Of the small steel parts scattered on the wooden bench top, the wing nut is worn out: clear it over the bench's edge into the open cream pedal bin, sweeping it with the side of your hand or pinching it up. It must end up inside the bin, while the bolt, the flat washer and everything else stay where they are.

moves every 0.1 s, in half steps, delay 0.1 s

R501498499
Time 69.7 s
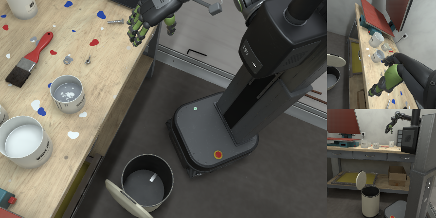C565 R515656372500600500408500461083t516498613i525600610m507602614r489602610l471598591e555627459

Ri499500500m500499500
Ri497500500m499483499r499492502l500498501
R503500497i495500500m499459487r498467499l501481506
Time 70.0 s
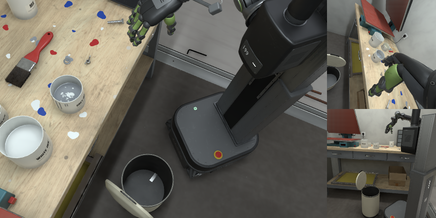C565 R515656372500600500408500461083t516498613i524600610m506598614r488600611l471597591e555627459

Ri494500499m499452466r499446480l502457498
Ri495500499m500467462r500454457l503450477
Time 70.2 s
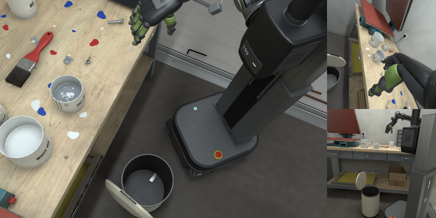C565 R515656372500600500408500461067t516498613i520600609m506564602r487569609l471578597e555627459

Ri498501500m501487469r501477456l503466463
Ri498501500m501497488r501497471l501487469
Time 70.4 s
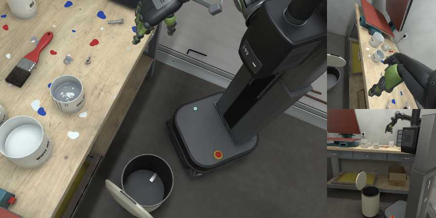C565 R515656372500600500408500461061t516498613i518600609m506551577r487545575l474545574e555627459

Ri499500500m501498495
Rm500499497l500500495
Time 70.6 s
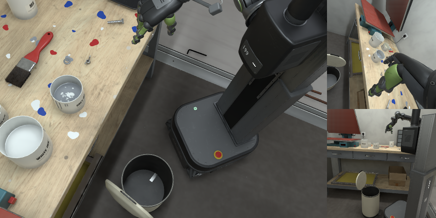C565 R515656372500600500408500461061t516498613i517601609m506550573r488546565l474544560e555627459

R492508500501500501500t500506500i499494502
R477520504504500501500t500510498i499493500e483518501
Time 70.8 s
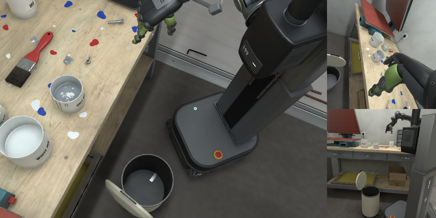C565 R514657372500600500408500461058t516499613i517597610m506550571r488546564l474544559e555627459

R461536507504500501500t500512494i500489492e477526501
R445550512506500503500t502511489i502489489
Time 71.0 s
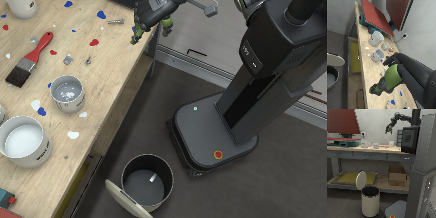C565 R510661373499600502408500461046t516507612i517590610m506550571r488546564l474543558e553630459

R435560516507500504500t502512486i502491488
R430566516509500505500t502510489i502491493
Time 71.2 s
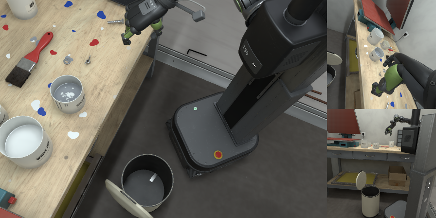C565 R503667375498600504408500461035t518515604i518583601m506550571r488546564l474543558e551632459

R428568515509500505500t501510493i501495497
R428568515510500504500t500503497
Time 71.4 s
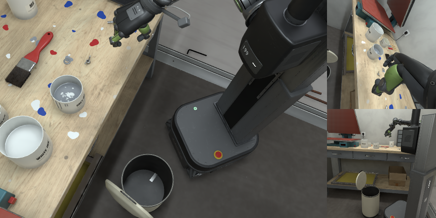C565 R495674377497600507408500461027t519521598i519578598m506550571r488546564l474543558e549634458

R427566517510500504500t500505499i500497500
R426568518509500505500t500502499i500497499r500500499l500500499
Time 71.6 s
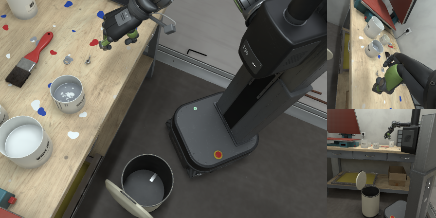C565 R487681379496599511408501461025t518523597i519577598m506550571r488546564l474543558e546635456

R430566516507500504500t500508498i501491498m500500498r500500498l501500498
R433562516507500504500t500501500i500499500m500501500r500500499l500501500
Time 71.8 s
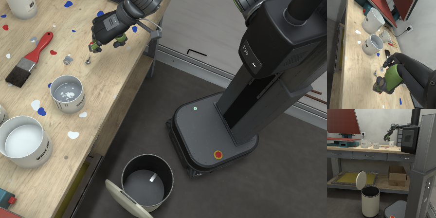C565 R479689381495599514408501461020t519525597i520574597m506550570r488546563l474544558e544637454

R441554513506500505500t501505499i501495499m500500499r500500499l500500499
R449546510506500505500t500498501i500504501m500500501r500500501l500500501
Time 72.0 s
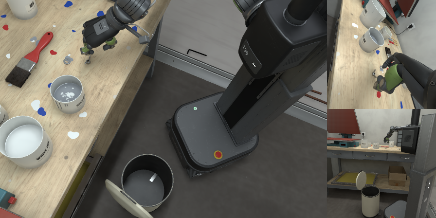C565 R473695383494598517408501460018t519527597i520573597m506550570r488546563l474544557e542638451

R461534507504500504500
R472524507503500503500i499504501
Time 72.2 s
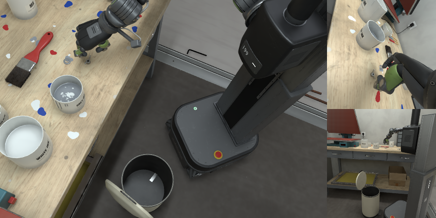C565 R468699384493598519408501461019t519527597i520574597m506550570r488546563l474544558e540640449

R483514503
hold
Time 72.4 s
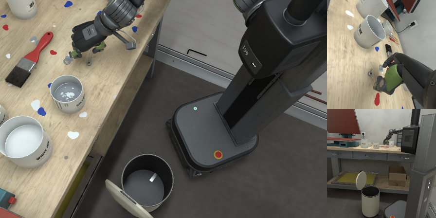C565 R466701385493598519408501461021t519526597i520576598m506550570r488546564l474544558e539640448

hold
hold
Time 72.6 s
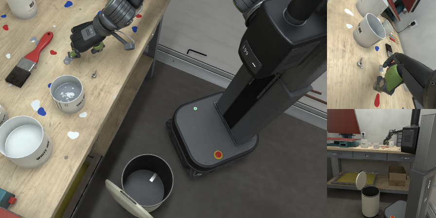C565 R465701385492598519408500461021t519526597i520576598m506550570r488546564l474544558e539640448

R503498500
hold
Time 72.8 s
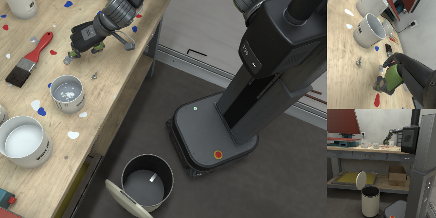C565 R466701385492598519408500461021t519526597i520576598m506550570r488546564l474544558e539640448

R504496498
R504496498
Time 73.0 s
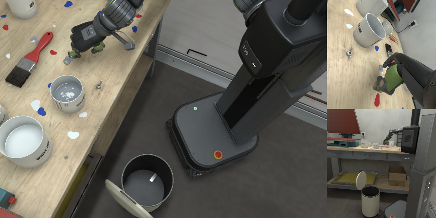C565 R466701385492598519408500461021t519526597i520576598m506550570r488546564l474544558e539640448

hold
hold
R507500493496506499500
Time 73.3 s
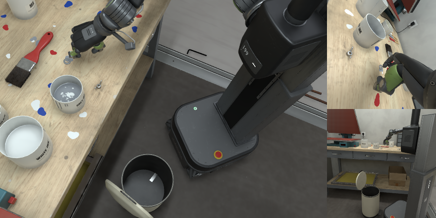C565 R466701385492598519408500461021t519526597i520576598m506550570r488546564l474544558e539640448

R511500483491510497500t500503499i500497499
R517500473487514496500t500501500i500498500
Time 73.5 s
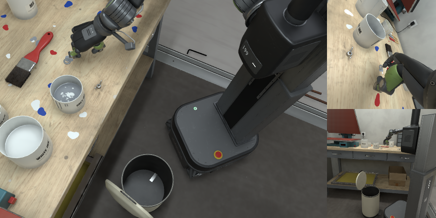C565 R466701384493598517407500463021t519526597i520576598m506550570r488546564l474544558e539640448

R522500468483518492500t500503499i500497499r500500499
R523502464480522492500t500500501i500500501r499500500
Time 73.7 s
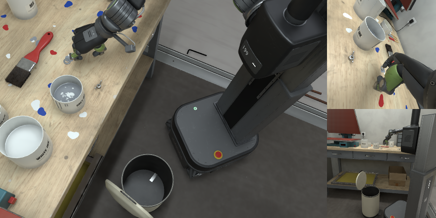C565 R468701381496599512405500468019t519527597i520574597m506550570r488546564l474544558e539640447

R524502462478524491500
R524502462478522491500
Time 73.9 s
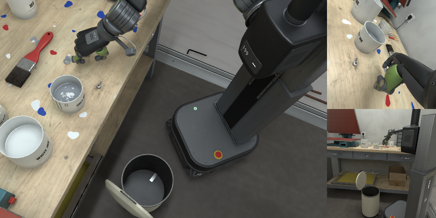C565 R470702377500600505403501476018t519528597i520573598m506550570r488546563l474544558e538640445

R523502467480520492500
R519502471483518495500r501500500
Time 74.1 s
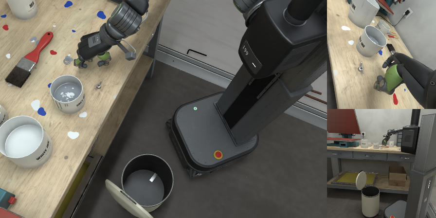C565 R473702373503600497401503484019t518527598i520574598m506550570r487546563l474544558e538640445

R518502475486516495500
R513500480490512496500
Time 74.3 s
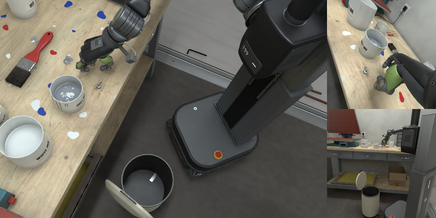C565 R475703370505599490401504490019t518527598i520574598m506550570r488546563l474544558e538640444

R511500485491508497500
hold
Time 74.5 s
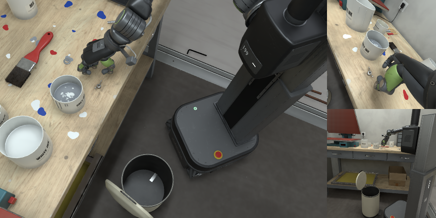C565 R476703368506599487400505494019t518527598i520574598m506550570r488547563l474544558e538640443

hold
hold
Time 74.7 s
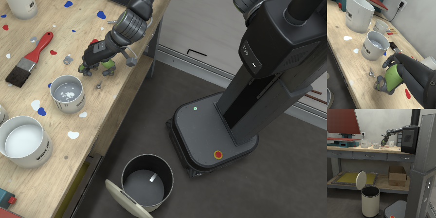C565 R476703367506599485400505495019t518527598i520574598m506550570r488547563l474544558e538640443

R504510481
R503524467
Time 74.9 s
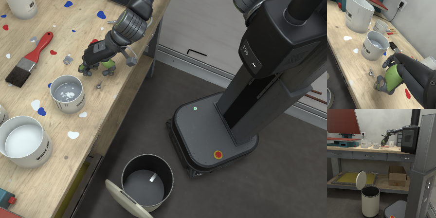C565 R476703367506599485400505495019t518527598i520574598m506550570r488547563l474544558e537640442

R505540469
R504546481
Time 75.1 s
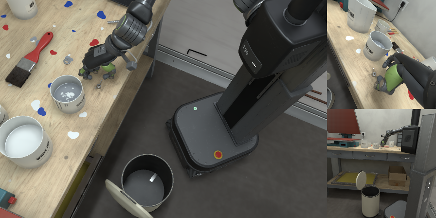C565 R476706363506599485400505495019t518527598i520574598m506550570r488547563l474544558e536641439

R503540494
R501528499
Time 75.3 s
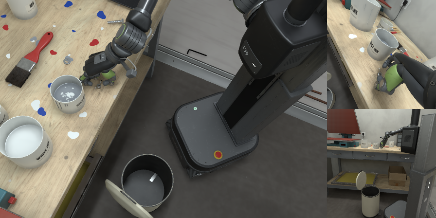C565 R477712362506599485400505495019t518527598i520574598m506550570r488547563l474544558e535642437

hold
R504504498
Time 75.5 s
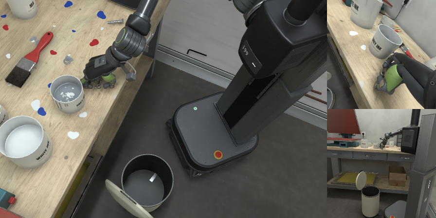C565 R476714362506599485400505495018t518527598i520573598m506550570r488547563l474544558e535643437

R504504498
Rt500503500i500497500
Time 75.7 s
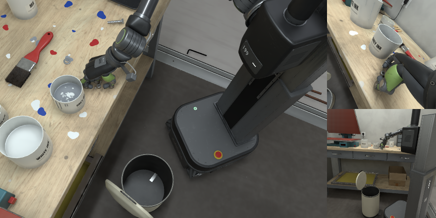C565 R476714362505599485400505495019t518527598i520574598m506550570r488547563l474544558e535643437

Rt500505500i501495500
hold
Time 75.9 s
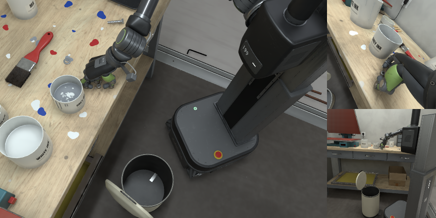C565 R476714362505599485400505495016t518529598i520572597m506550570r488547563l474544558e535643437

Ri501495500
Ri500495500
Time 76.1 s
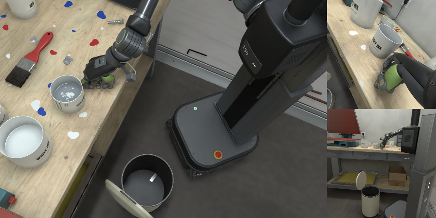C565 R476714362505599485400505495012t519531598i521569597m506550570r488547563l474544558e535643437

Rt500502500i500495500
Rt500502500i500495500
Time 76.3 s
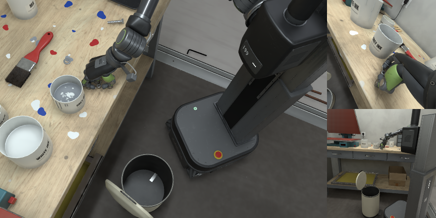C565 R476714362506599485400505495010t519532597i521566597m506550570r488547563l474544558e535643437

Rt500503500i501495499
Rt500503500i501495499
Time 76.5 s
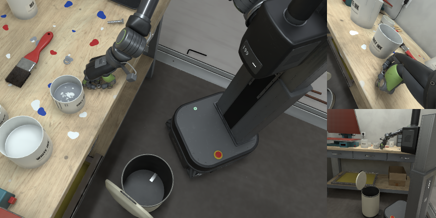C565 R477714362506599485400505495007t519534597i521563597m506550570r488547563l474544558e535643437

Rt500503500i501495499
Rt500503500i501495499
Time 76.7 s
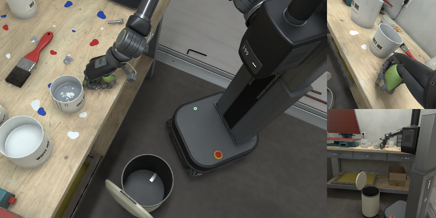C565 R477714362506599485400505495004t519535597i522560596m506550570r488547563l474544558e535643437

Rt500503500
Rt500499500i500499499
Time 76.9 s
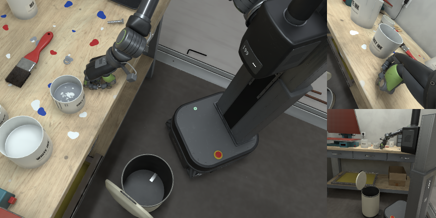C565 R477714362506599485400505495002t519536597i522559596m506550570r488547563l474544558e535643437

Rt500502499i500498498m500500498r500500498l500500499
R500500500i500497498m500500497l500500498
